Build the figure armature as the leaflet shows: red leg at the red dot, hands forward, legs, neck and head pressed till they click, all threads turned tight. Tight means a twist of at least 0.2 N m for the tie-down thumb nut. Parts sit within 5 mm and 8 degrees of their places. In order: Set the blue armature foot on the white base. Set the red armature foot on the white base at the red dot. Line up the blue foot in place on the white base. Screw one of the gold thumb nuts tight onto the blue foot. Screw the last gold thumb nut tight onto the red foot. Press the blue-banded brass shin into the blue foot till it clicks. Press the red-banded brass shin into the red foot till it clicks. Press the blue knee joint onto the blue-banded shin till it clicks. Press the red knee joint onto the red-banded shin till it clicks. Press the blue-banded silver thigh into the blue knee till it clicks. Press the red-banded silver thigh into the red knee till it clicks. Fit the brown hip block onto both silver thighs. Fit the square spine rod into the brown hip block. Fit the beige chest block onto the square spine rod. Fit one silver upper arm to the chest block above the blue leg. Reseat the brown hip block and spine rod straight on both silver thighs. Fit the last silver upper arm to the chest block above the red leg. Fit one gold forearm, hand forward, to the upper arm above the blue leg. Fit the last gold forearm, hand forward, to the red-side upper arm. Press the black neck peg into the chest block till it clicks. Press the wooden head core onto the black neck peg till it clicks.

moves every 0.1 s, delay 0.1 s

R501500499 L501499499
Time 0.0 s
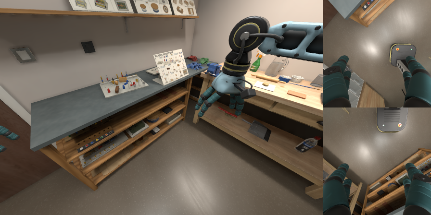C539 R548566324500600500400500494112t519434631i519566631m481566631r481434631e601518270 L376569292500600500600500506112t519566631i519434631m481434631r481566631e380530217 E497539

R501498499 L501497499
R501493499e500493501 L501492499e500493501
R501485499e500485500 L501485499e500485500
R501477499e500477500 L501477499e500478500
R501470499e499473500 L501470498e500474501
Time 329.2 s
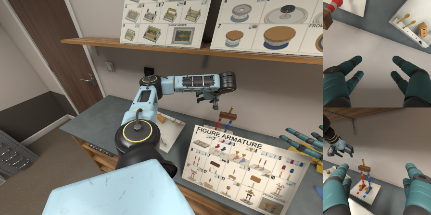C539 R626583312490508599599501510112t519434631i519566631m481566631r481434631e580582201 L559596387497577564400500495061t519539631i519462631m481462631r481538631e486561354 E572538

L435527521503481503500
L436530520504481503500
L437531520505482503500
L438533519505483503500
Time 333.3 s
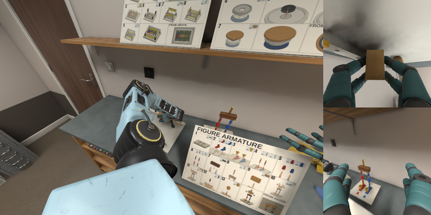C539 R627584312490508599599501510112t519434631i519566631m481566631r481434631e580582200 L499652407456566561417495445021t519516631i519479631m481480631r481518630e469565352 E572538

L528462489473532501500
L529464489473535500500
L530467489475537498500
L530468488477539496500
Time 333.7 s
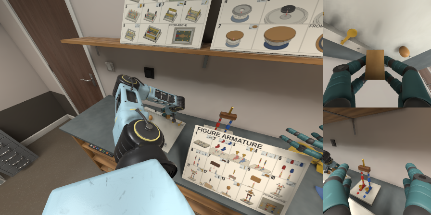C539 R627583312490508599599501510112t519434631i519566631m481566631r481434631e580582201 L509639403474583550404482479021t519516631i519479631m481480631r481518630e460558350 E572538

L530469488480540494500
L531469488483541493500
L532470488485541491500e493502497
L533470488488542489500
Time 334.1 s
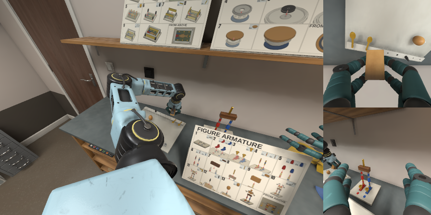C539 R627583312490508599599501510112t519434631i519566631m481566631r481434631e580582201 L519629399498594534405488529021t519516631i519479631m481480631r481518630e455555347 E572538

L534469487490542487500
L536469486493542485500
L538468485495541483500
L540468484498541481500
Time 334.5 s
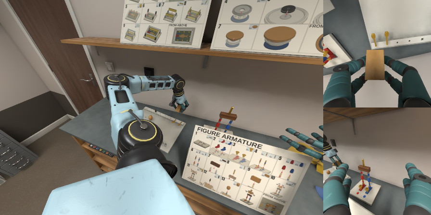C539 R627584312490508599599501510112t519434631i519566631m481566631r481434631e580582201 L532620395524596516430506571021t519516631i519479631m481480631r481518630e453557347 E572538

L543466483501540479500
L547465482503539477500
L551464480505537477500
L555464479506533477500
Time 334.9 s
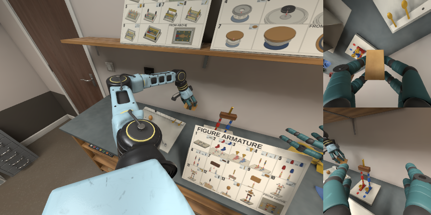C539 R627584312490508599599501510112t519434631i519566631m481566631r481434631e580582201 L547609389548588497473517595021t519516631i519479631m481480631r481518630e456558348 E572538

L558464477507528478500
L561466476507522481500
L562467475506517484500
L562470475505513486500
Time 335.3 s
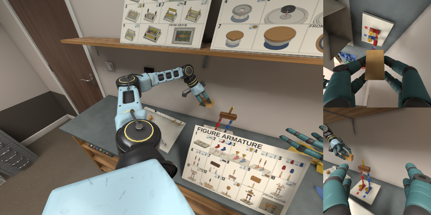C539 R627584312490508599599501510112t519434631i519566631m481566631r481434631e580582200 L567597382565574483512512599021t519516631i519479631m481480631r481518630e465560351 E572538

L559474475504511488500
L556479476504510489500
L547488480504508491500t500477489
L534499485503505493500
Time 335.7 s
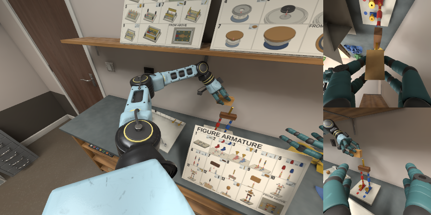C539 R627584312490508599599501510112t519434631i519566631m481566631r481434631e580582200 L587588374572566476528504596021t519516631i519479631m481480631r481518630e479560354 E572538

L519505490
L508505495
hold
L500500498500500499500
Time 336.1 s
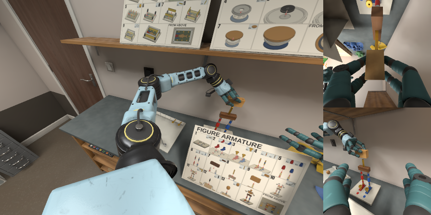C539 R626584312490508599599501510112t519434631i519566631m481566631r481434631e580582200 L596588371574562475533500595021t519516631i519479631m481480631r481518630e485562354 E572538

hold
hold
hold
L500499497501502500500
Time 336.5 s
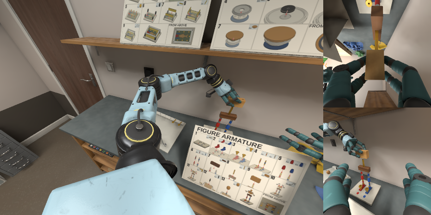C539 R626584312490508599599501510112t519434631i519566631m481566631r481434631e580582200 L597589371575561474533500595021t519516631i519479631m481480631r481518630e485562354 E572538

L500501497502505500500
L500503497
L500504498
L499505499
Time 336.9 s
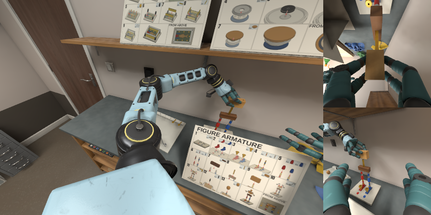C539 R626584312490508599599501510112t519434631i519566631m481566631r481434631e580582200 L597589370574562472536498593021t519516631i519479631m481480631r481518630e486562354 E572538

L499505499
L499505498
L499505498
L499505498
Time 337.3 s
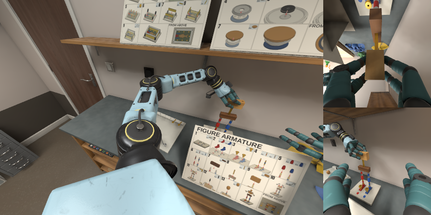C539 R626584312490508599599501510112t519434631i519566631m481566631r481434631e580582200 L597591370573562472537498593021t519516631i519479631m481480631r481518630e486562354 E572538

L499505499
L499505499
L499505499
L499505498
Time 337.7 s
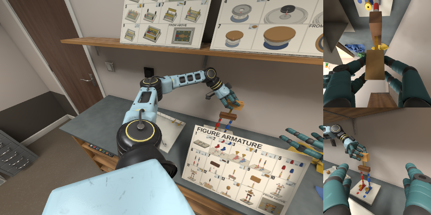C539 R626584312490508599599501510112t519434631i519566631m481566631r481434631e580582200 L597593371574562472537498593021t519516631i519479631m481480631r481518630e486563354 E572538

L499505498
L499505498
L499505498
hold
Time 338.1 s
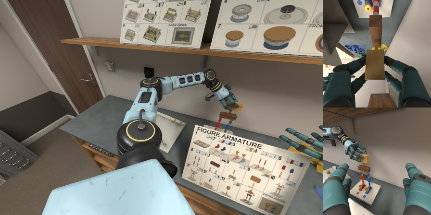C539 R626584312490508599599501510112t519434631i519566631m481566631r481434631e580582200 L597596371573562472537498593021t519516631i519479631m481480631r481518630e486563354 E572538

hold
Lt500478490i500537479m500537479
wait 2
Lt500488496i500521492m500520492r500482493
Lt500499500i500499500m500499500r500499500
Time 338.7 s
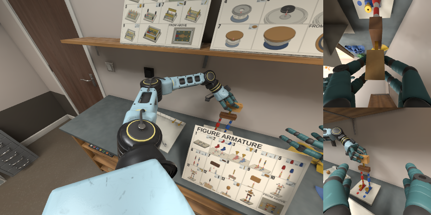C539 R626584312490508599599501510112t519434631i519566631m481566631r481434631e580582200 L597597371574562472537498593021t519516631i519479631m481480631r481518630e486564354 E572538

Lt500502500i500498500m500498500r500502500
Lt500504500i500496500m500496500r500504500
Lt500511500i500492500m500492500r500509500
Lt500512500i500491500m500491500r500510500
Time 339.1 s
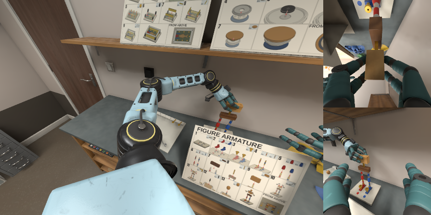C539 R626584312490508599599501510112t519434631i519566631m481566631r481434631e580582201 L597597371573562472537498593027t519519631i519476631m481477631r481520631e486564354 E572538

Lt500508500i500496500m500495500r500507500
Lt500502500m500499500r500503500
L498494499i500502500
L499486498e503495501
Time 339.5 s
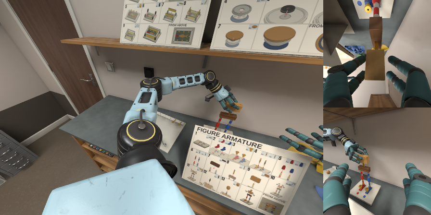C539 R626584312490508599599501510112t519434631i519566631m481566631r481434631e580582200 L597597370573562472537498593043t519529631i519470631m481470631r481528631e486564354 E572538

L498473499499500500500e503493500
L496460499498498501500e503491500
L486463505490493504500e496492500
L470479514479484509500
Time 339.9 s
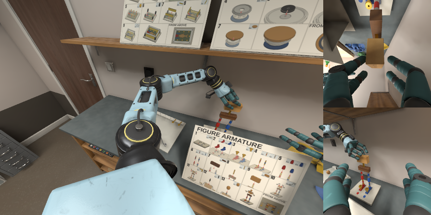C539 R626584312490508599599501510112t519434631i519566631m481566631r481434631e580582200 L597589371573562472536499593041t519528631i519471631m481471631r481528631e486561354 E572538

L456501520469476513500
L448517522464472515500
L445527517463470516500
L444530508462470517500
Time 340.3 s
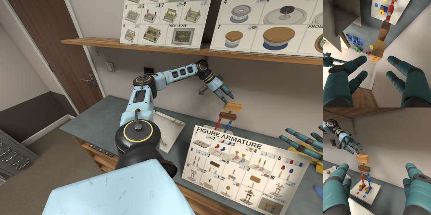C539 R626584312490508599599501510112t519434631i519566631m481566631r481434631e580582201 L585587377573562471511531594041t519528631i519471631m481471631r481528631e478561354 E572538

L444530498462470517500
L443530491462470518500e458498489
L443530486463470518500e457498486
L443530482462470518500
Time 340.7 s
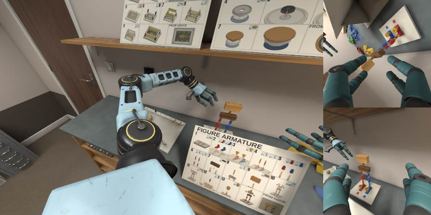C539 R627584312490508599599501510112t519434631i519566631m481566631r481434631e580582200 L566597378571563469471567568041t519528631i519471631m481471631r481528631e463559351 E572538

L443529478462470518500
L442530476462470519500
L443529474463471519500
L443529472463471520500
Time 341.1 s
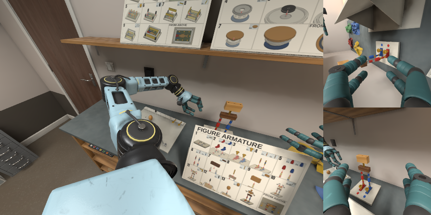C539 R627583312490508599599501510112t519434631i519566631m481566631r481434631e581582201 L547607372570563467439577518041t519528631i519471631m481471631r481528631e448557344 E572538

L443529471464470520500e468492473
L442529470464470520500e468501471
L442530470464470520500e470505470
L443531470464470520500e476500473
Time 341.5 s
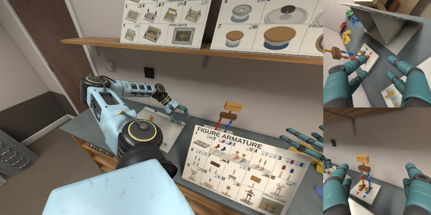C539 R627584312490508599599501510112t519434631i519566631m481566631r481434631e580582201 L527618363568564464427557463041t519528631i519471631m481471631r481528631e437554334 E572538

L447533472466472520500
L452533475470475518500
L462532480476480515500
L474528486484486510500
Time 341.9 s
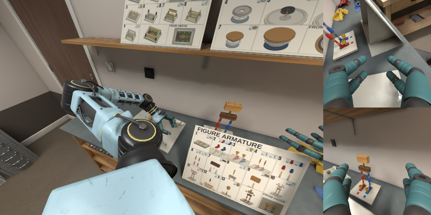C538 R627584312490508599599501510112t519434631i519566631m481566631r481434631e581582201 L509629353567564461439518423041t519528631i519471631m481471631r481528631e430553326 E572538

L485520492491493506500e500507501
L493511496
L497504498
hold
